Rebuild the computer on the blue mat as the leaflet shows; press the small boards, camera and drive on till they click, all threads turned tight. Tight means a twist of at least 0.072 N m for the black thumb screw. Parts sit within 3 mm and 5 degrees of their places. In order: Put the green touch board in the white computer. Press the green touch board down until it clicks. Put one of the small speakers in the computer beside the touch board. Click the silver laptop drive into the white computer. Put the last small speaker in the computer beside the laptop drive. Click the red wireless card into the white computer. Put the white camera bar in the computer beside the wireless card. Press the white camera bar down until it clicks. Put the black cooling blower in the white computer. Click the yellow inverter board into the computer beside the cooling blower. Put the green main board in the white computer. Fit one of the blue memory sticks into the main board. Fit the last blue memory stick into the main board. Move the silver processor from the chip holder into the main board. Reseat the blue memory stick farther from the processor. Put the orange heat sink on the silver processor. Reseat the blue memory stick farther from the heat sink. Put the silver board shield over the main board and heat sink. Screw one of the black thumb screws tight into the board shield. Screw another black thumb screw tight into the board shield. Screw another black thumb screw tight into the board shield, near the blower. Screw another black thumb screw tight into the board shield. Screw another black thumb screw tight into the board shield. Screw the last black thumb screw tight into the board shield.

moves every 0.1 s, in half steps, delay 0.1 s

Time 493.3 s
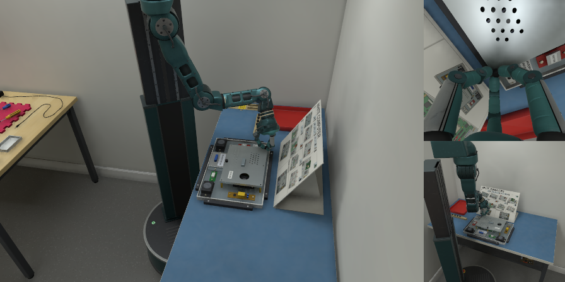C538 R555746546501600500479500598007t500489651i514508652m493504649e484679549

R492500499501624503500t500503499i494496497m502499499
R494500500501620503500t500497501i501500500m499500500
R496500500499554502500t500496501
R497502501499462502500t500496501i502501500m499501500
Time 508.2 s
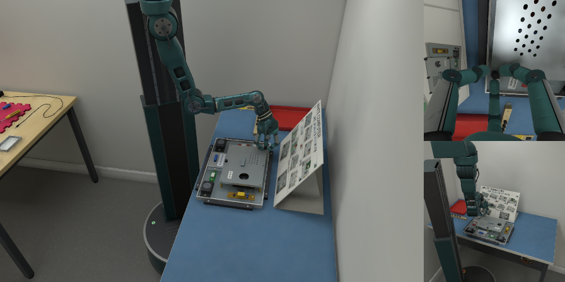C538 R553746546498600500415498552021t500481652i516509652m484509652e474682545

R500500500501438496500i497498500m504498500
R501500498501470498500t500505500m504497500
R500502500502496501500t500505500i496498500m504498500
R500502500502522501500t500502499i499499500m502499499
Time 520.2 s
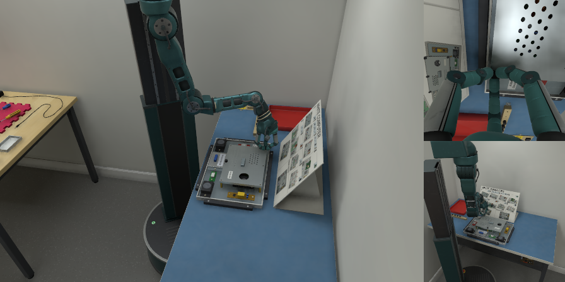C538 R553746546500600500422500563007t500489650i510506650m489506651e475682546

Ri478488484m523487483
hold
R500500500
hold
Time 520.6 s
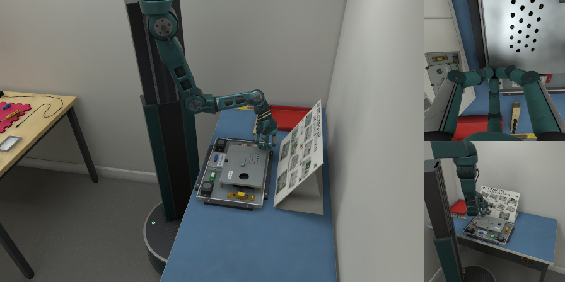C538 R553746546500600500430500572007t500489650i510506650m489506651e477682547

hold
R501500498500500500500
hold
R501500498500508500500
R501500498500524500500
R500500500500536500500
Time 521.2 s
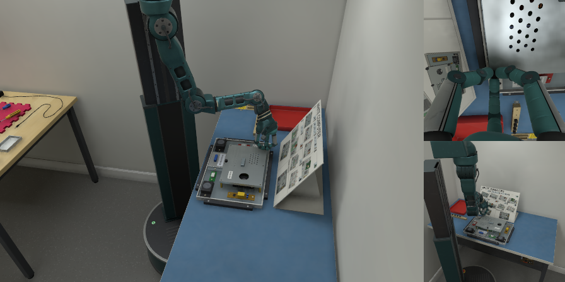C538 R553746546500600500432500573007t500489650i510506650m489506651e477682546

R500500500500542500500
R500500500500544500500
R502500501500544500500
R502500501499542502500
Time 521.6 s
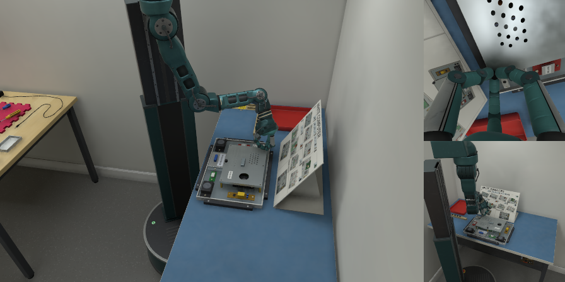C538 R553746546501600500456500590007t500489650i509505650m489507651e480681548

R503500499499542502500
R503500499500536500500t500508496i487493493m514493492
R501498498500520500500t500501500i499499500m501499500
Rt500499500i501500500m499501500
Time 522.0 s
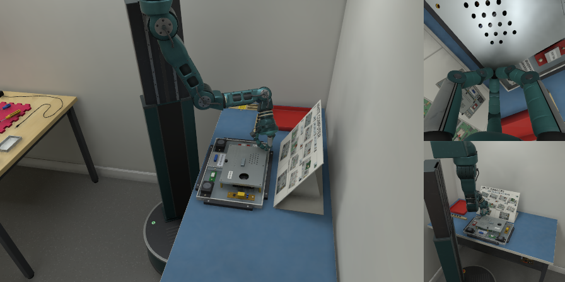C538 R553746546500600500480500598007t500489651i510506651m489506651e485679549

Rt500499500m499501500
Rt500498499i501501499m499501499
Rt500497499i501501499m498501499
Ri502501499
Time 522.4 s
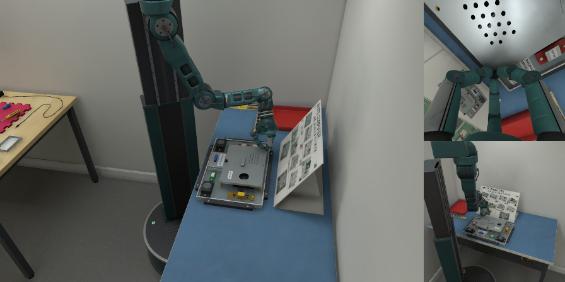C538 R553746546500600500481500598012t500487650i512507651m486508651e486679549

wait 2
Rt500498501i502501501m499501501
Rt500497502i503502502m498501501
Rt500496502
Rm498501501
R500492500t500498501i502501501
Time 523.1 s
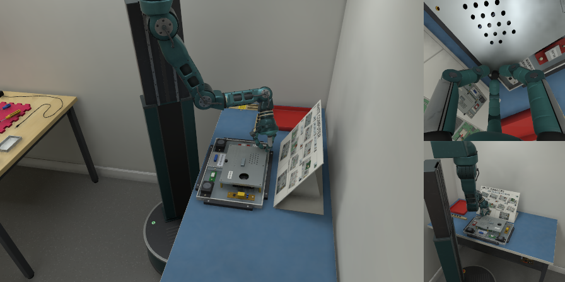C538 R553746546500600500481500598021t500482652i516509652m484509652e486679549

R500478500
R500474500
R500484500
hold
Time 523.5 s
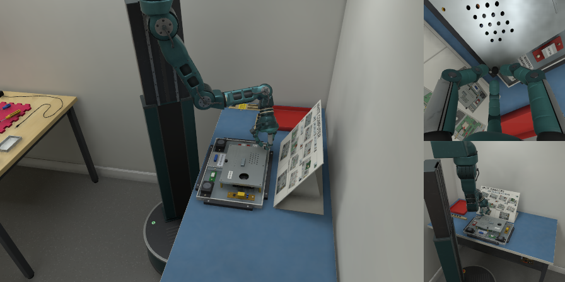C538 R553742546500600500481500598023t500480652i517510652m483510652e486679549

hold
hold
R499490513500492500500t500501500i499500500m501500500
R498482527500480500500
R496484543500466500500
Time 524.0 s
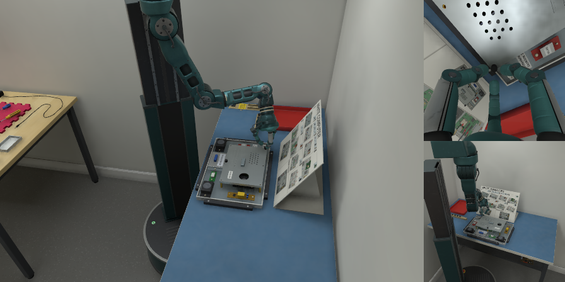C538 R553741548500600500477500597023t500480652i517510652m483510652e485679549

R495494556500456500500
R496502571500444500500
R497506585500434500500
R496508593502428501500
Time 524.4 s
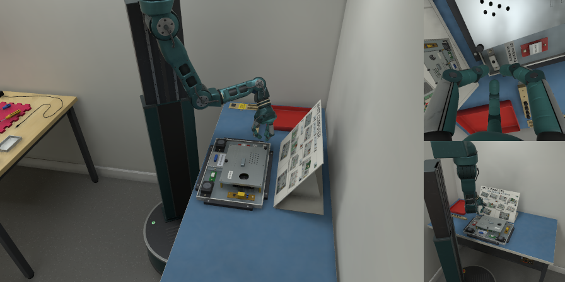C538 R553740560500600500446500584022t500481652i517510652m483510652e482680552

R496508593502426501500
R495510595503426499500
R495510595503426499500
R493512594503426499500
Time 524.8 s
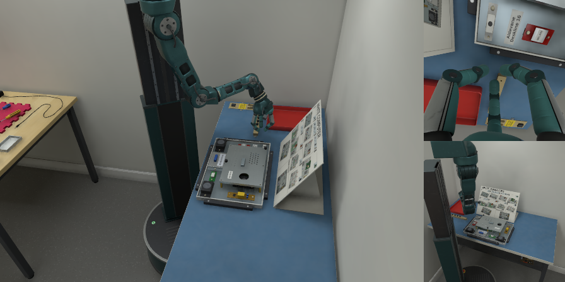C538 R552742579500600500411500545022t500481652i517510652m483510652e479680555

R496514593501426498500
R496516588500430500500
R497514580502436501500
R497516568502446501500
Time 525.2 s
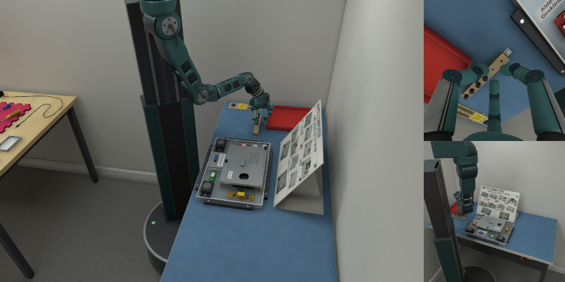C538 R551745598500600499400500496022t500481652i517510652m483510652e479679559

R498518555503458499500
R499524536503474499500
R499530519502486501500
R500522506502494501500
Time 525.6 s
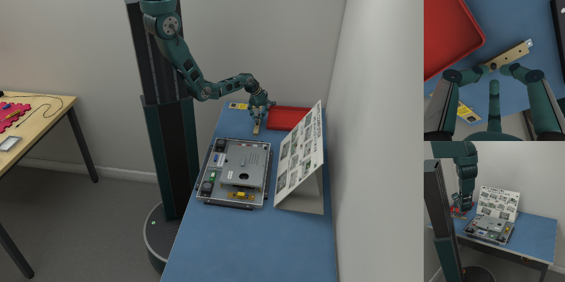C538 R550749608500600499405500470022t500481652i517510652m483510652e482678563

hold
hold
hold
R499508497
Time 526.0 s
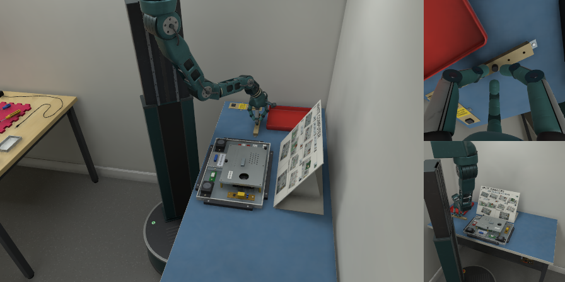C538 R550751609500600500405500468022t500481652i517510652m483510652e483677564

R499516497
R499518497
R500516500t500503500i498499500m502499500
R500514500t500505500i496498500m504498500
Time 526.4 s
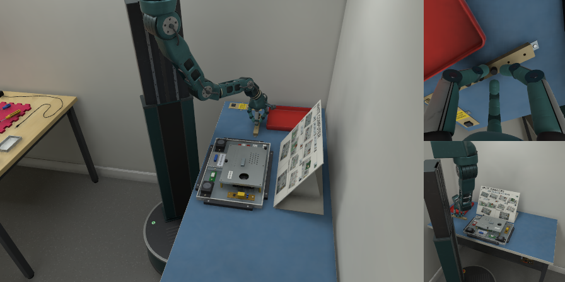C538 R550754608500600500405500468022t500481652i517510652m483510652e483677564

R500510500t500505500i496498500
R500504500t500505500i496497500m504498500
Rt500505500i496497500m504498500
Rt500501500i496498500m504498500
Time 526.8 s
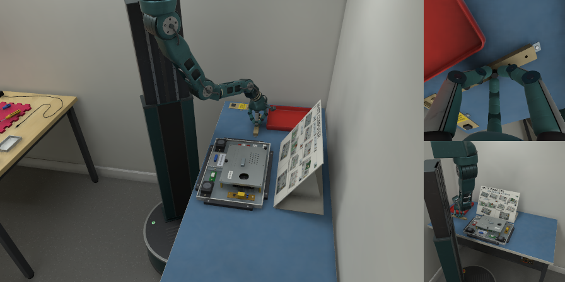C538 R550756608500600500405500468012t500487653i513507653m487507652e484677564

Rt500503498i496498497m503498498
Rt500506496i492495495m507496495
Rt500508496i491495494m508495494
Rt500506497i493496496m506496496
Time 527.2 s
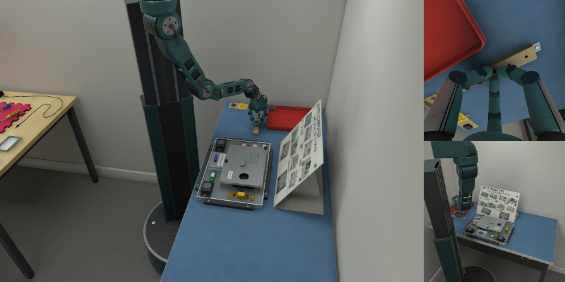C538 R550756608500600500405500468009t500488652i511507652m489506652e484677564

hold
R500498500m505497497
R500482500
R499466497
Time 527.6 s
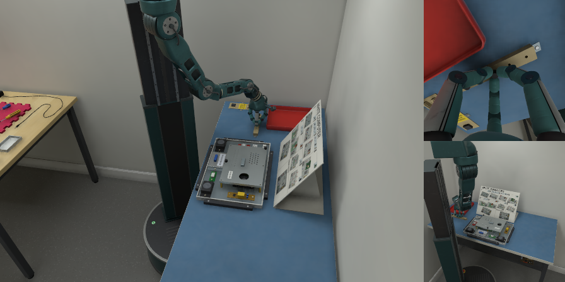C538 R550755608500600500405500468009t500488652i511507652m489506651e484677564

R498460489500502500500
R496464471500506500500
R495470447500514500500
R494476422500520500500
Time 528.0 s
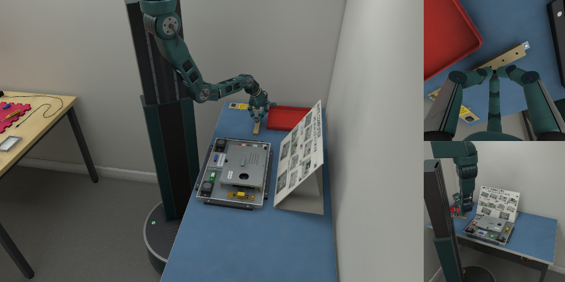C538 R550748605500600501404500471009t500488652i511507652m489507651e481678561

R492480405500524500500t500506497i492495495m507496496
R493482392497528501500t500507497i491494495m508495496
R492484389497530501500t500507496i490494494m509495495
R492482388498530499500
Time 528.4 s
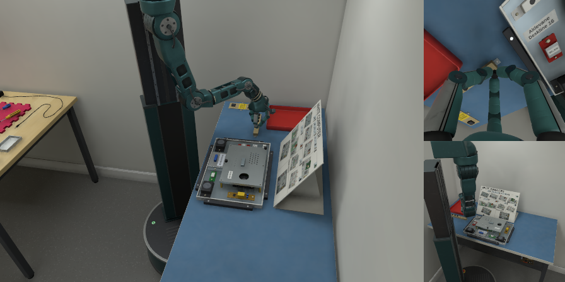C538 R549743585500600500401500489009t500488652i511506652m489506651e473682552

R491484387500528500500
R491486387499528502500
R492488389497528501500
R492488388497530501500
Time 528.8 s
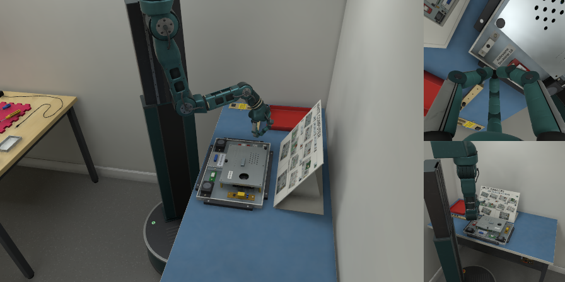C538 R547740561500600501400500509008t500488651i511506652m489506651e466684546

R492490388498530499500
R491492387498530499500
R491494387498528499500
R491494387497528501500
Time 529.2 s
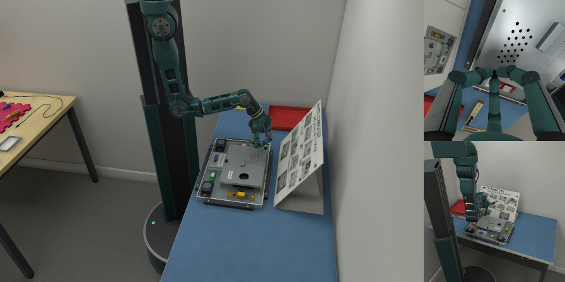C538 R545738538500600501405500530008t500488651i511506652m489506651e462684543

R491496387497530501500
R493498386497530501500
R493498386498530499500
R494498388498528499500
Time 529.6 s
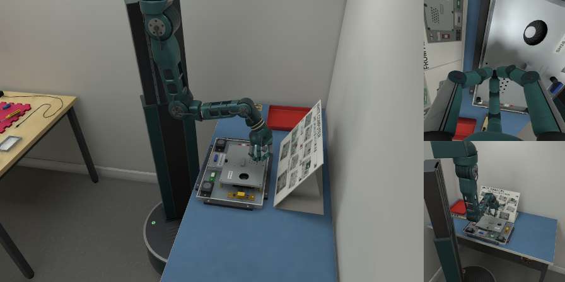C538 R543737515500600501413500549008t500488651i511506652m489506651e463684541

R491502396498526499500
R493504407497524501500
R495512429499518502500
R497516452500512500500
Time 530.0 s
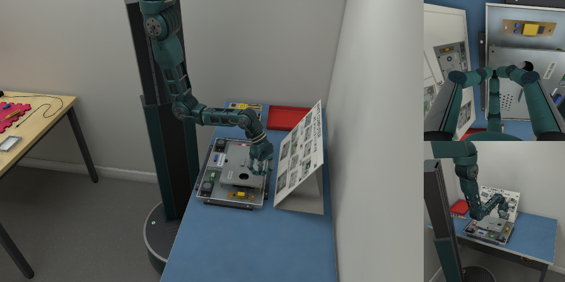C538 R541738494500600500423500564008t500488651i511506652m489506651e468683536

R499516476498506499500t500506497i492495495m507495496
R500512494t500504499i494496497m505496498
R500508500t500504498i494496497
Rt500505498i494496497m505496498
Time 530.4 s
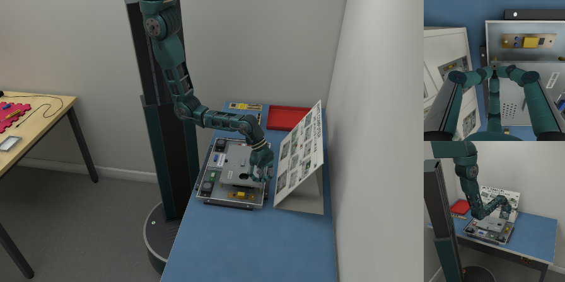C538 R541741490500600500426500567009t500488652i511506652m489507652e470683534

Rm505496497
hold
hold
R500508500500502500500
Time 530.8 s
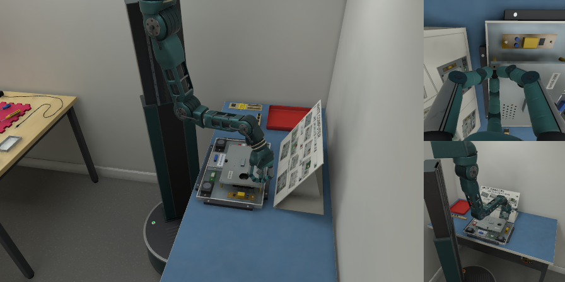C538 R541741490500600500426500567009t500488652i511507652m489506652e470683534

R501516498
R501516498500502500500
R501510498
R500508500
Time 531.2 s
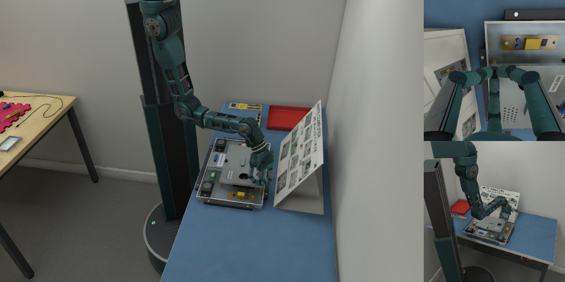C538 R541744490500600500427500568009t500488652i511507652m489506652e471683534

R500506500
hold
hold
hold
R500502500500508500500t500506497i492494495m506495496
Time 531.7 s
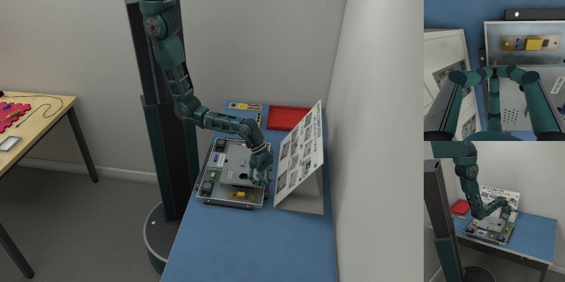C538 R541745490500600500427500568009t500488652i511507652m489506652e471683534

R500506500500522500500i492494495m507495496
R500506500500552500500i492494495m507495496
R500502500500580500500i492494495m507495496
R500502500500602500500t500507497i491494495m508494496
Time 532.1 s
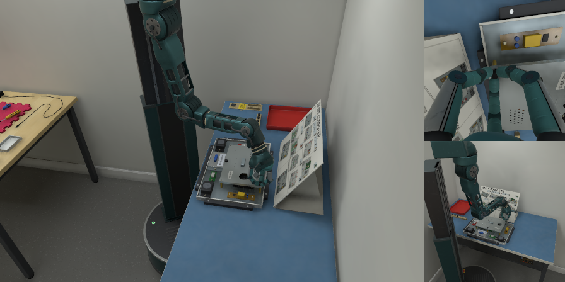C538 R541745490500600500439500580009t500488652i511506652m489506651e472682534

R500502500502616501500t500509496i489493494m509494495
R502502501501622503500t500510495i488492493m511493494
R502502501499624502500i488492493m510493494
R502502501499622502500i488492493m510493494
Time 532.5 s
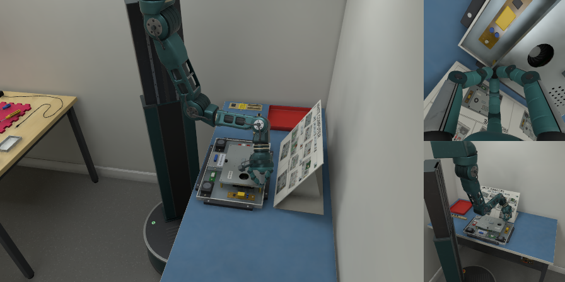C538 R541746489501600501513499599008t500488652i511506651m489506651e482679532

R502502501500622500500i489492493m510493494
R502502501502622501500t500504498i494496497m505497498
R502502501502622501500t500499500i500500501m500500501
R502502501504564501500i501501500m499501500
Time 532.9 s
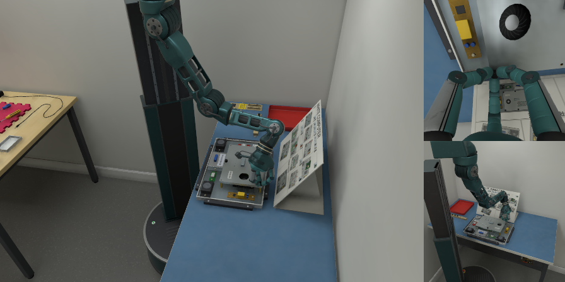C538 R541746490501600499583500555008t500488652i511506651m489506651e496672525

R502504501502470501500t500499500i502501500m498501500
R502504501502402501500t500499499i502501499m498501499
R499500502500380500500t500497500i503502500m497502500
R499500502500376500500t500494500i505503500m496502500
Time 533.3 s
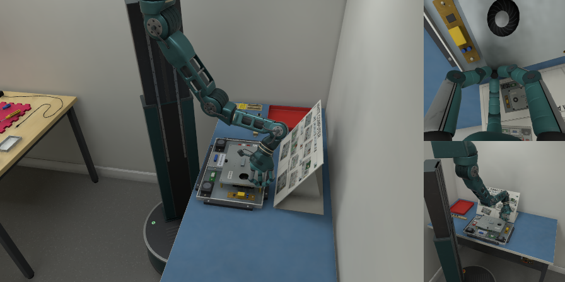C538 R541746489500600500582500557013t500486652i513508652m488507651e497672525

R497500501500376500500t500494501i503502501m496502501
R498502499500376500500t500496501m497502501
R498502499499378497500
R498500499499382497500
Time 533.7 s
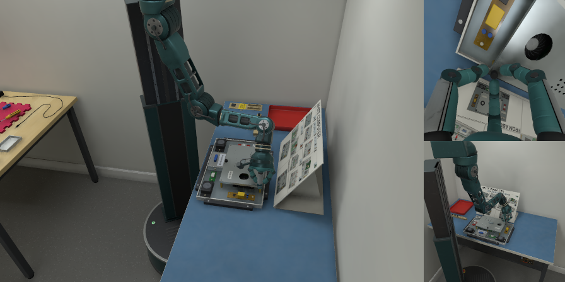C538 R541746490499600501510499600023t500479652i517510652m484509652e483679531

R498500499499392497500t500501500i501501501
R500500500499406497500t500505499i497498500
R501500498501436498500t500506500i496498500
R501502498501468498500t500505500i495497500
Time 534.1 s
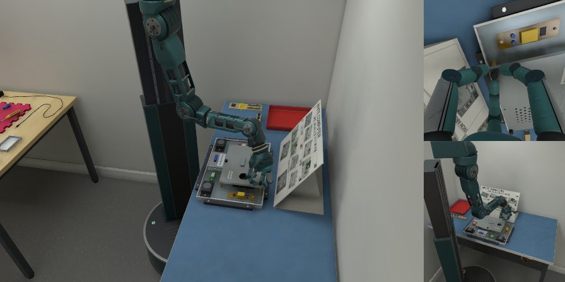C538 R541746490499600500438500578022t500481653i517510653m483510652e472682534

R500502500501498498500t500504500i496498500
R499502502500522500500t500503498i496498498m505497498
R499502502500558500500t500506497i492495496m510494496
R502502501500588500500t500509495i488493493m514492493
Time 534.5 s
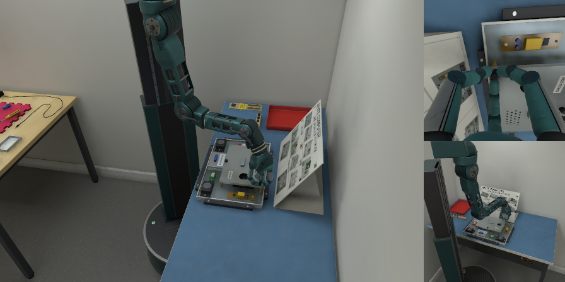C538 R541746489500600500432500573014t500486652i512507652m483510652e471683534

R502500501500606500500t500509495m512493494
R502500501500616500500t500509496m509495496
R502500501500622500500
R503498499499624502500t500508496m509495495
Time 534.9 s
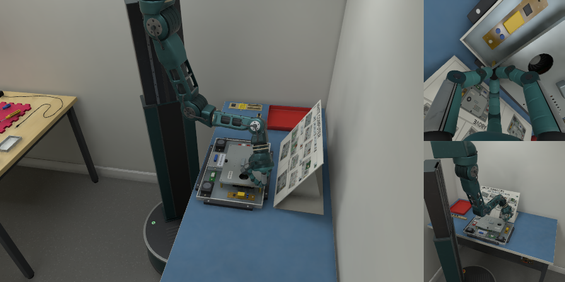C538 R541746490500600501494499600008t500488651i510506651m489506650e479680533

R503498499499624502500
R503500499499624502500t500507497i491494495m508495496
R503498499502624501500t500503499i496498498m503498499
R503498499502616501500t500499500i501500500m499500500
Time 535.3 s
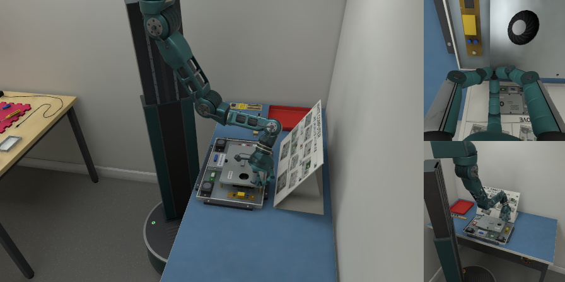C538 R541746490501600500573500569008t500488651i510506651m489506650e494674527

R500500500501546503500m498501500
R498502506503454503500t500500499i499499499m496502501
R497502507502396501500t500500499i499500499m496502501
R496500505500380500500t500498499i501501499m496502500
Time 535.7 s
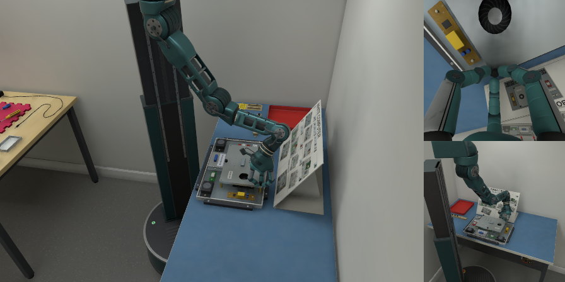C538 R542746489500600500590500543013t500485652i513508652m488507650e499670523

R497500501500376500500t500498499m499501500
R498500499500376500500
R498500499500376500500t500498501i503502501m499501501
R498500499498376499500t500498501m498501501
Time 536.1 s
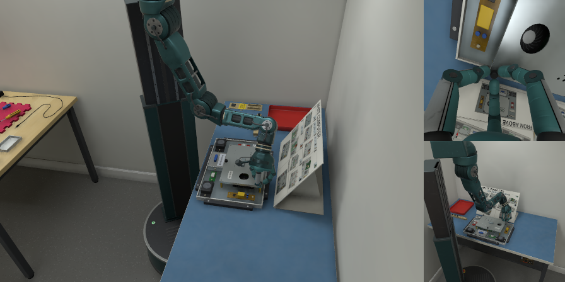C538 R541746490500600501527499596017t500483651i514508651m486508651e486678530

R498500499499382497500t500498501
R498500499499392497500i502501501m498501501
R501500498499412497500t500504501i497499501m502499501
R501500498499442497500
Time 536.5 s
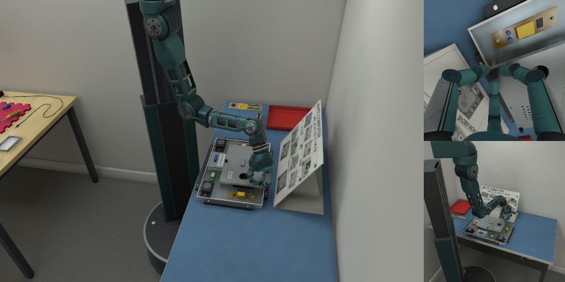C538 R541746490499600501448499585021t500481652i516509652m484509652e473682534

Rt500505500i496498500m503498500
R500502500501500498500t500504500i496498500m504498500
R500502500500528500500t500503499i497498499m503498499
R500502500500564500500t500507497i492496496m508496496
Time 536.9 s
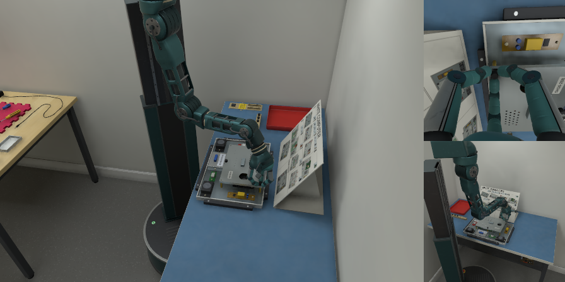C538 R541746490500600500429500570013t500486653i513507652m487508652e471683534

R500502500500592500500t500510494i488493493m512493493
R502500501500610500500t500511494i488493493
R502500501500618500500t500510495
R502500501500622500500
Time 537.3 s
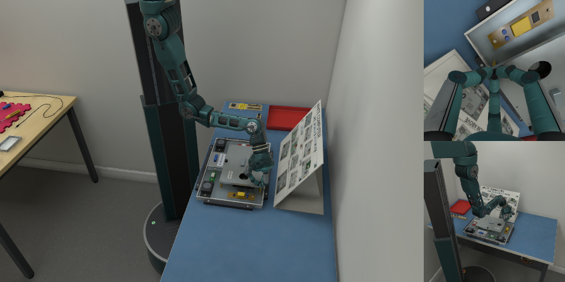C538 R541746490500600501478500598008t500488652i510506651m489506651e477681533

R502498501500622500500
R503498499501622503500i490494494
R503498499501622503500t500507497i492495496m508495496
R503498499502622501500t500502499i497498499m503498499
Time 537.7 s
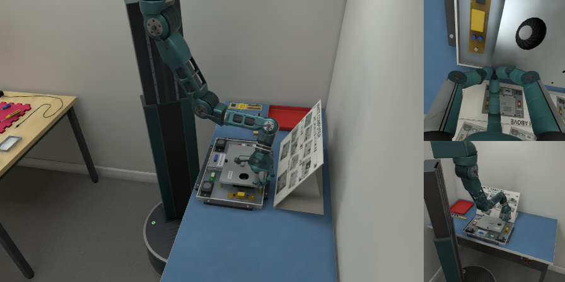C538 R541746490501600500560500580008t500488652i510506651m489506651e491675528

R503498499502614501500t500499500i501500500m499500500
R499500502502574501500t500500499i500500499m498501500
R498502506504532501500t500500499i499499499m496502501
Rt500498500i500500499m496502501
